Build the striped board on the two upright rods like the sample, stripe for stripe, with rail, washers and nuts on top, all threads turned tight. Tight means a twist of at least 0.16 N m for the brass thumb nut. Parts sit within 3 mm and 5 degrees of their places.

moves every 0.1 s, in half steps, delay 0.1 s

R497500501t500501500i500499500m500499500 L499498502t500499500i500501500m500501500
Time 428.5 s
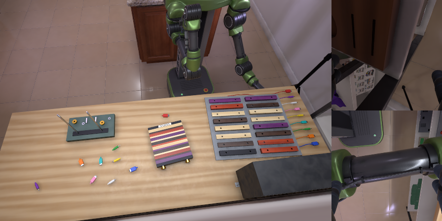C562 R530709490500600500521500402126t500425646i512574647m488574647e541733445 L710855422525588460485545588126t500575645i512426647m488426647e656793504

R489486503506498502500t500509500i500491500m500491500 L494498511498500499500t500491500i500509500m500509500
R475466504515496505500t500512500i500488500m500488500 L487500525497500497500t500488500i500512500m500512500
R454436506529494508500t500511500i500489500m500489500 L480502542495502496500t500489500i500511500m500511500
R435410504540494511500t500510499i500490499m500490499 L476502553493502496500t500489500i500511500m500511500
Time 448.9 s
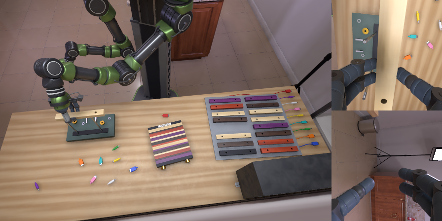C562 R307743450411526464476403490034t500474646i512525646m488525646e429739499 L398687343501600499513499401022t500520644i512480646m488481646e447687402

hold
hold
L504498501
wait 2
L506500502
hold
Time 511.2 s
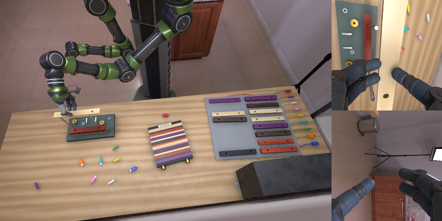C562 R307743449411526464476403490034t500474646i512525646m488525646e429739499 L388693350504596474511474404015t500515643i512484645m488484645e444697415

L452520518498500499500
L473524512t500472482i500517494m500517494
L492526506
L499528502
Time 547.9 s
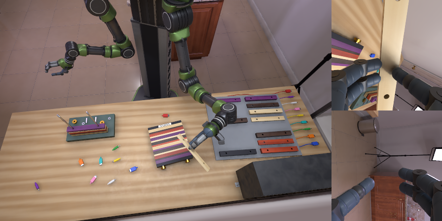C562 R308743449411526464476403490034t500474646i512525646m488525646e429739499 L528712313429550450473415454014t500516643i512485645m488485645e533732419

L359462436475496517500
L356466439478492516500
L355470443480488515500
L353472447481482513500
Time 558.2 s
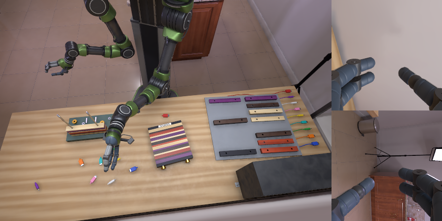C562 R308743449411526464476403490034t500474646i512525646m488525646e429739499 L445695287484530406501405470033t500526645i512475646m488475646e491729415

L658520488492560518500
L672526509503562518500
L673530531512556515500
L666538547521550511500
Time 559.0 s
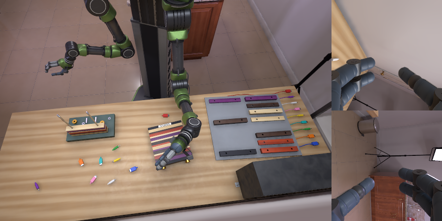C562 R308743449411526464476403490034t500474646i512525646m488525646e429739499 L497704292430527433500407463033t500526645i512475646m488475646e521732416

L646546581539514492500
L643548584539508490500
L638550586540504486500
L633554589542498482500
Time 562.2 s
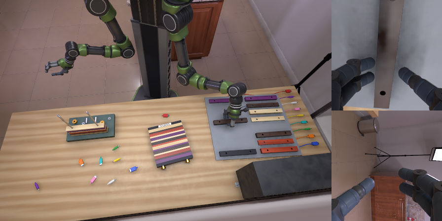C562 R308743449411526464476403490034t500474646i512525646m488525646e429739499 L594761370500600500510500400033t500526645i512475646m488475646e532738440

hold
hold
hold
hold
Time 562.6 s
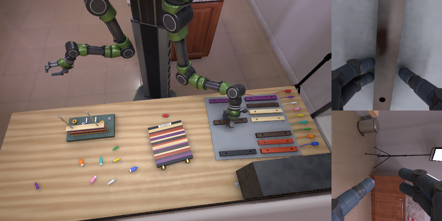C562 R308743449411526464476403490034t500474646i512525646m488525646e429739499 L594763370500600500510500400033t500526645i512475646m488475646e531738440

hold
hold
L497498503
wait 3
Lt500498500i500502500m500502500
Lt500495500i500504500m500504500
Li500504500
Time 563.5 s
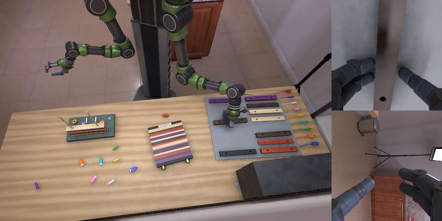C562 R308743449411526464476403490034t500474646i512525646m488525646e429739499 L594763371500600500510500400032t500525645i512476646m488476646e531738441

Lt500495500i500504500m500504500
Lt500499500i500504500m500504500
Lt500497499i500502500m500502500
Lt500489496i500507498m500507498
Lt500481492i500513495m500513495
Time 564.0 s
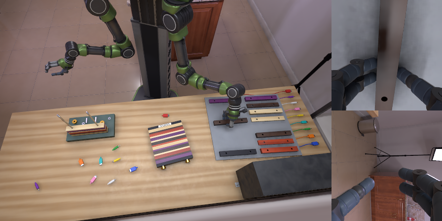C562 R308743449411526464476403490034t500474646i512525646m488525646e429739499 L594763371500600500510500400025t500521646i512479647m488479647e531738441

L499496502t500479491i500516494m500516494
L499478502i500517494m500517494
L498450499
L487428475489508507500
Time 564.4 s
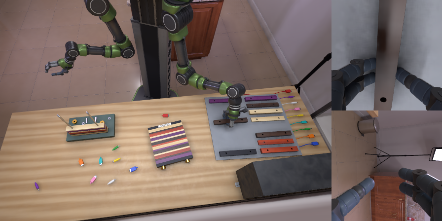C562 R308743449411526464476403490034t500474646i512525646m488525646e429739499 L594761370500600500510500400022t500519644i512480646m488480646e531738440

L474418441478518516500
L456422410465528522500
L443428392458534526500
L430432388454538525500
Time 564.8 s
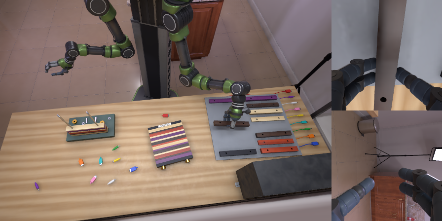C562 R308743449411526464476403490034t500474646i512525646m488525646e429739499 L589749359490599487499486401022t500519644i512480646m488480646e536736436

L422434387452538524500
L414434391452536524500
L407434395454534525500
L403434400454532523500
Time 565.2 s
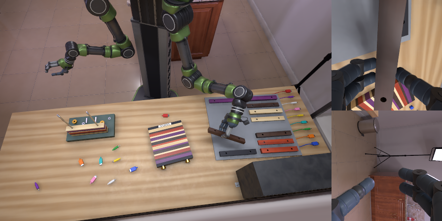C562 R308743449411526464476403490034t500474646i512525646m488525646e429739499 L575737339472589465482459411022t500519644i512480646m488480646e540734430

L397434404454530523500
L391436409455526521500
L388438414457522521500
L382440418459518520500
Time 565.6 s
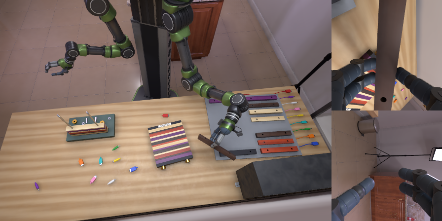C562 R308743449411526464476403490034t500474646i512525646m488525646e429739499 L557726322454573450474435428022t500519644i512480646m488480646e539732424

L379442420460516518500
L376444423463512517500
L373448426465508518500
L369452431467504516500
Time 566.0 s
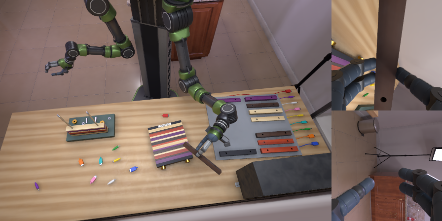C562 R308743449411526464476403490034t500474646i512525646m488525646e429739499 L536716307442555440476418447022t500519644i512479646m488480646e534732420

L366456434470500515500
L360462438472496514500
L357464442475494513500
L356468445475488511500
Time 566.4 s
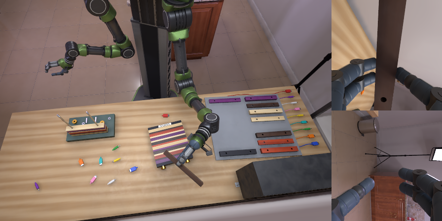C562 R308743449411526464476403490034t500474646i512525646m488525646e429739499 L512709294437539432484409463022t500519644i512479646m488480646e527732417

L354470451478484509500t500482493
L350474456481480506500
L348474464484474503500
L344476473489468503500
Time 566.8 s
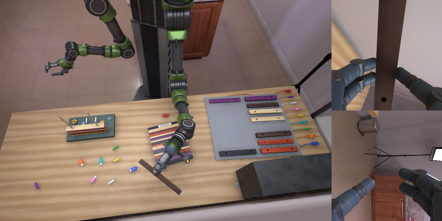C562 R308743449411526464476403490034t500474646i512525646m488525646e429739499 L487704285443527422491404473022t500519644i512480646m488480646e517732415

L342476481491462501500
L339478495500454500500
L339484509509448497500
L350488532522444497500
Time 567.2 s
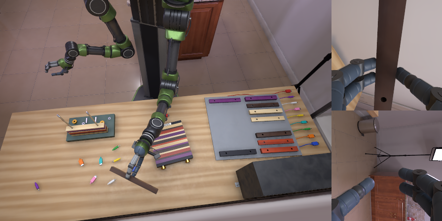C562 R308743449411526464476403490034t500474646i512525646m488525646e429739499 L460700281463524410498403475022t500519644i512480646m488480646e504731415

L365496552535444497500
L378504569549446498500
L384516588562452498500
L389516604571460501500
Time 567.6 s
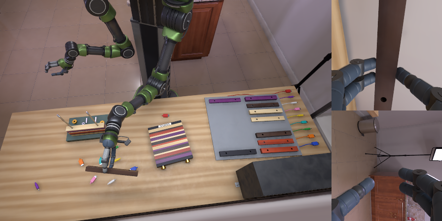C562 R308743449411526464476403490034t500474646i512525646m488525646e429739499 L434701291496548412509413452022t500519644i512479646m488480646e481725412

L394514616578470501500
L401506621579480503500
L406496624579490503500
L412482624577498505500
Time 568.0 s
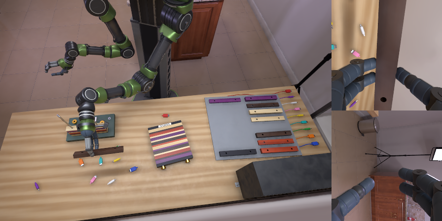C562 R307743449411526464476403490034t500474646i512525646m488525646e429739499 L418703309505578438518438424022t500519644i512480646m488480646e467716410

L416468624575504504500
L424456620570508505500
L432446614566510505500
L443448601556510504500
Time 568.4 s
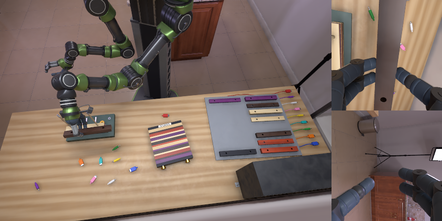C562 R307743450411526464476403490034t500474646i512525646m488525646e429739499 L403699331502597476517476404022t500519644i512480646m488480646e454701406

L454458580541508503500
L470472553525506502500
L484484528512502502500t500483494i500518493m500518493
hold
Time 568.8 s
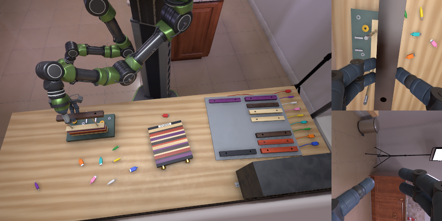C562 R307743450411526464476403490034t500474646i512525646m488525646e429739499 L394692344500600498512498401022t500519644i512480646m488480646e447690405

hold
hold
hold
hold
L504500499
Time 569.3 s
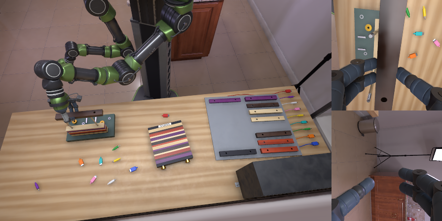C562 R307743449411526464476403490034t500474646i512525646m488525646e429739499 L394692345500600499512499401022t500520645i512480646m488481646e446689405

L506500500
hold
hold
hold
L482502511
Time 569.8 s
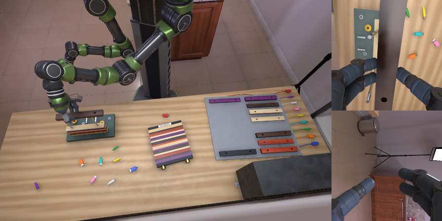C562 R307743449411526464476403490034t500474646i512525646m488525646e429739499 L394692345500600499512499401022t500520645i512480646m488481646e446689404

L459508522498502499500
L439510532497502497500
L431512536
L444516530
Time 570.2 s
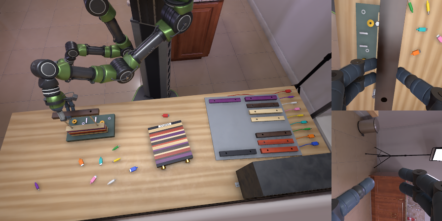C562 R307743449411526464476403490034t500474646i512525646m488525646e429739499 L387694348501600499512499401022t500520645i512480646m488481646e444688407

L461520521498502499500
L484524509
L494526504
L501528503
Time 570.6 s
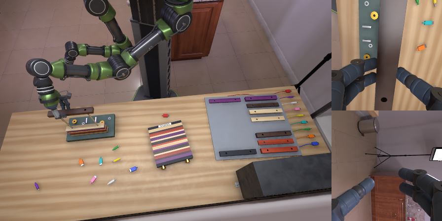C562 R307743449411526464476403490034t500474646i512525646m488525646e429739499 L380698351502600498511497401022t500520645i512480646m488481646e440686410

L503528503
L503528503
L504524501
L502516501
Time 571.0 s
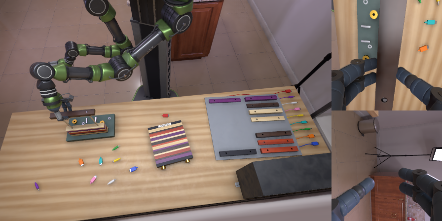C562 R307743449411526464476403490034t500474646i512525646m488525646e429739499 L380703351502600498511497401022t500520645i512480646m488481646e441689411

hold
hold
hold
L504512501504498501500
L504528501506498502500
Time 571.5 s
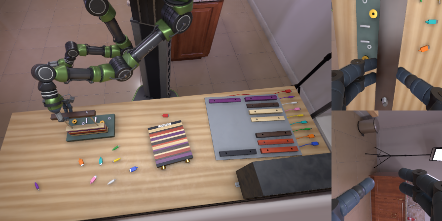C562 R307743450411526464476403490034t500474646i512525646m488525646e429739499 L380705351502600498511497401022t500520645i512480646m488481646e442689411

L504560499506498502500
L504584501
L504606501
L503616503
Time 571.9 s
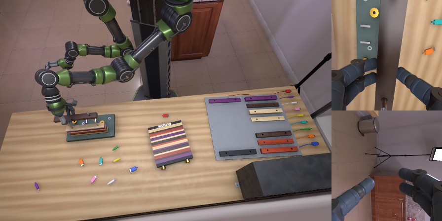C562 R307743449411526464476403490034t500474646i512525646m488525646e429739499 L380713351501600501512500401022t500520645i512481646m488481646e444693411

L503608503
L503592503
L504566501
L504546501
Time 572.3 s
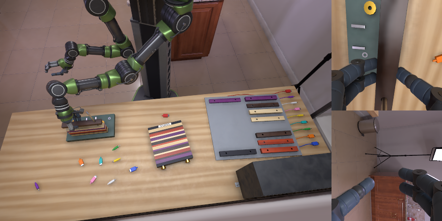C562 R307743449411526464476403490034t500474646i512525646m488525646e429739499 L380732351501600501512501401022t500520645i512481646m488481646e447700414

L502524501t500481493i500516494m500516494
hold
hold
hold
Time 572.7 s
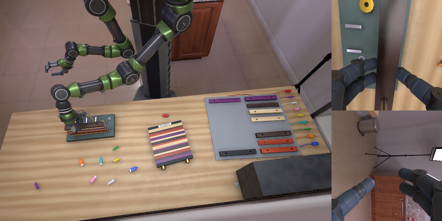C562 R307743450411526464476403490034t500474646i512525646m488525646e429739499 L380738351501600501512500401022t500520645i512481646m488481646e448702414

Lt500490497i500508497m500508497
Lt500500501i500501500m500501500
Lt500502500i500499500m500499500
Lt500503500i500497500m500498500
Lt500503499i500497500m500497500
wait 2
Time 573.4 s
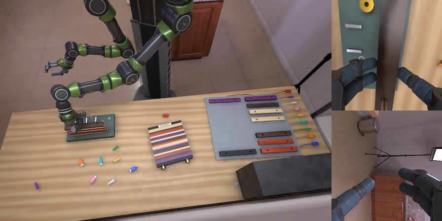C562 R307743449411526464476403490034t500474646i512525646m488525646e429739499 L380739351501600501512501401028t500523645i512478646m488478646e448702414

Lt500501500i500499500m500499500
L503480503t500501500i500499500m500499500
L504448501i500499500m500499500
L502404501
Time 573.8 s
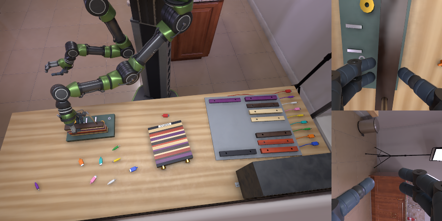C562 R307743450411526464476403490034t500474646i512525646m488525646e429739499 L380737351501600501512501401032t500525645i512476646m488476646e448702414

L502362501m500499500
L504334499497498501500i500499500
L508322496494498500500
L529356470479496495500
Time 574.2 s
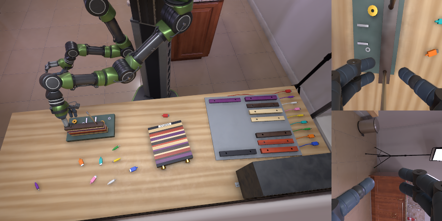C562 R307743449411526464476403490034t500474646i512525646m488525646e429739499 L380714351500600500512500401033t500525645i512475646m488475646e445695412

L563422426453494489500
L594480390435490487500
L613510369425490485500
L623510366423490489500
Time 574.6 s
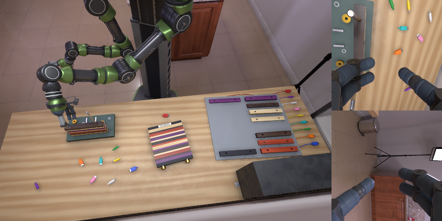C562 R307743450411526464476403490034t500474646i512525646m488525646e429739499 L390701337506596473516472405033t500525645i512475646m488475646e445694411

L629502368425494490500
L631494373429498493500
L636486377430502494500
L641482383434508497500
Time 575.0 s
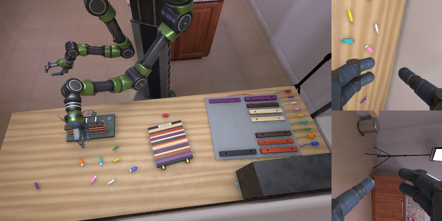C562 R307743449411526464476403490034t500474646i512525646m488525646e429739499 L412700313512576436516435426033t500525645i512475646m488475646e458709411

L646480386435512499500
L652482393438520502500
L660484400442528504500
L668490413449536506500
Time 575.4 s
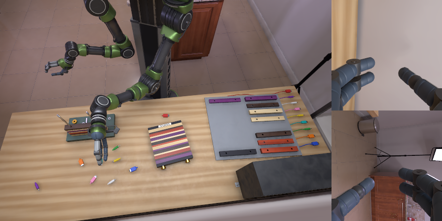C562 R307743449411526464476403490034t500474646i512525646m488525646e429739499 L437696293507547412512412454033t500525645i512475646m488475646e476722412

L678498427458544511500
L684510448470550515500
L688522468482554517500
L689528489492552518500
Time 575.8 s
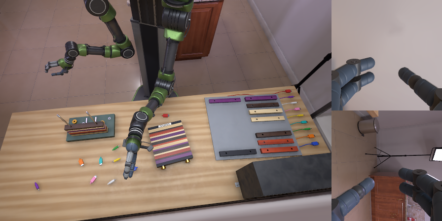C562 R308743449411526463476403490034t500474646i512525646m488525646e429739499 L470696279476523406509404474033t500525645i512475646m488475646e502731415

L688532510502550520500
L685534526510544520500
L681538539516540520500
L678538549520534517500
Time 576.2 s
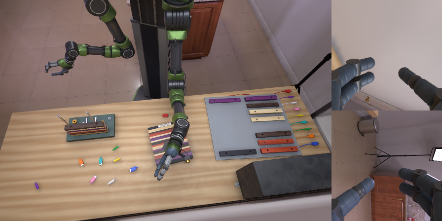C562 R308743449411526463476403490034t500474646i512525646m488525646e429739499 L498702281452521415512406469033t500525645i512475646m488475646e514733416

L676536555523530514500
L674536560526524511500
L671536563528520510500
L670538565529514508500
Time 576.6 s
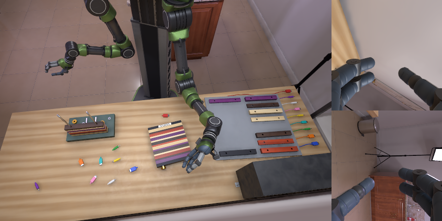C562 R308743449411526464476403490034t500474646i512525646m488525646e429739499 L528708291436527428514412455033t500525645i512475646m488475646e528731416

L668540567532510504500
L667540569535504501500
L664542570537500498500
L662546569540496494500
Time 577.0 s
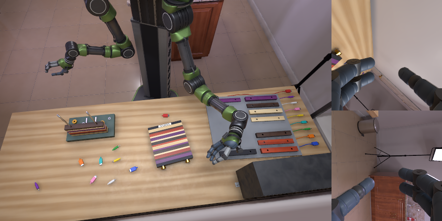C562 R308743449411526464476403490034t500474646i512525646m488525646e429739499 L557716302431538438513423438033t500525645i512475646m488475646e541728416

L661550569541494491500
L659552566545490486500
L659556566547486480500
L657558565549482474500
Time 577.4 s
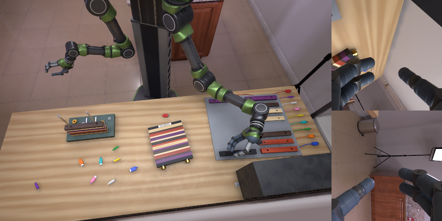C562 R308743449411526464476403490034t500474646i512525646m488525646e429739499 L586726314436556447513440421033t500525645i512475646m488475646e555721416

L655562565551482468500
L654564564553482461500
L652564563556484453500
L650562563557486443500
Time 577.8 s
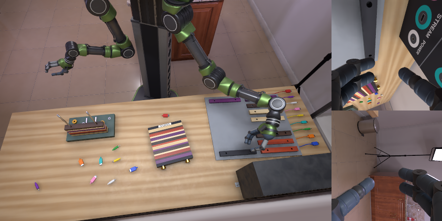C562 R308743449411526464476403490034t500474646i512525646m488525646e429739499 L613738325454580462513464408033t500525645i512475646m488475646e567712415

L646558562558492435500
L626554553553498436500
L597550539542504444500
L561538525528506461500
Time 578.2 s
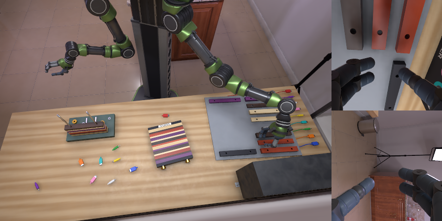C562 R308743449411526464476403490034t500474646i512525646m488525646e429739499 L638749336487599491509492401033t500525645i512475646m488475646e574702411

L530522512514504477500
hold
L499502502501500496500
hold
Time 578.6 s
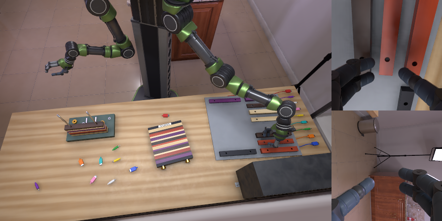C562 R308743449411526464476403490034t500474646i512525646m488525646e429739499 L645753338500600500507500400033t500525645i512475646m488475646e575700409

hold
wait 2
L496496501
L493496502
hold
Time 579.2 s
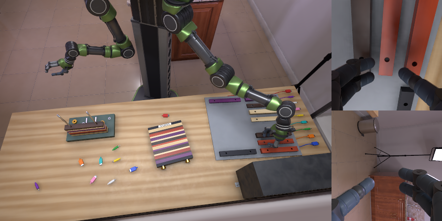C562 R308743449411526464476403490034t500474646i512525646m488525646e429739499 L644753338500600500507500400033t500525645i512475646m488475646e575700409

hold
hold
hold
B497505500
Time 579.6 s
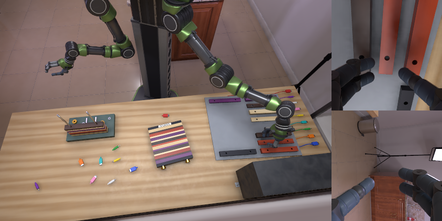C562 R308743449411526464476403490034t500474646i512525646m488525646e429739499 L644753338500600500507500400033t500525645i512475646m488475646e574701409

B492517500
B487527500
B487529500
L509506503 B491520500
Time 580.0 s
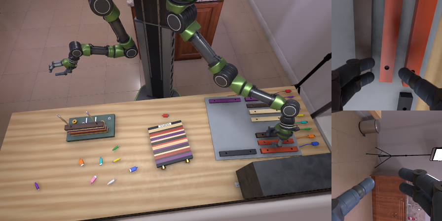C562 R316743451411526464476404490034t500474646i512525646m488525646e436739500 L652753339500600500507500400033t500525645i512475646m488475646e581701410

hold
hold
hold
hold
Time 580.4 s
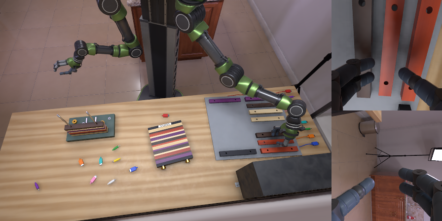C562 R320743451411526464476403490034t500474646i512525646m488525646e441739500 L656753340500600500507500400033t500525645i512475646m488475646e587702411

hold
hold
hold
hold
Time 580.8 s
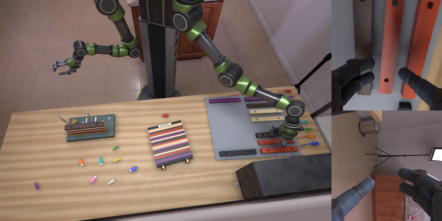C562 R321743451410526464476403490034t500474646i512525646m488525646e441739500 L656754340500600500507500400033t500525645i512475646m488475646e586701410

hold
hold
hold
hold
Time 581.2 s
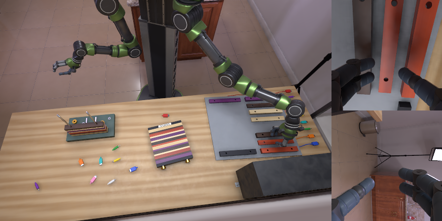C562 R320743451411526464476403490034t500474646i512525646m488525646e441739500 L656753340500600500507500400033t500525645i512475646m488475646e586701410

L503518497
L503536492
L500544494
L499540497
